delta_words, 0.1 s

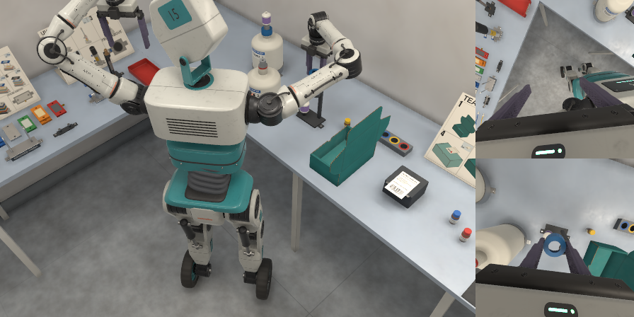R 244 1178 1506, 1 100 0, 73 0 -69, 53. L -463 865 1352, 0 100 0, 98 0 -20, 128. Base. Camera 1413, -6 75 66, 100 8 0

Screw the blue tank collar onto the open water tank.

R left 37 up 12 away 15 ccw 9 close 10 L right 0 B500500500
